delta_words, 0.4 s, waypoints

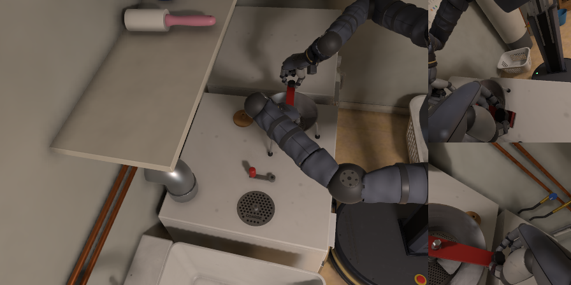R 167 897 878, -1 100 0, -88 -1 47, 10, tips 17 30 124, 16 65 125, 6 45 63, -11 43 56, -22 42 51. L 125 896 658, 0 100 0, -85 0 -53, 11, tips 15 -29 124, 15 -65 125, 7 -45 63, -10 -42 56, -22 -42 51. Base. Camera 1915, -11 81 58, 99 13 0

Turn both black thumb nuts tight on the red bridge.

R right 3 away 1 ccw 16 tipright 1 open 4t500497500i500504500m500500500r500500500l500500500 L right 1 away 1 ccw 17 tipleft 1 open 4t500503500i500497500m500501501r500501500l500500500 B500500500
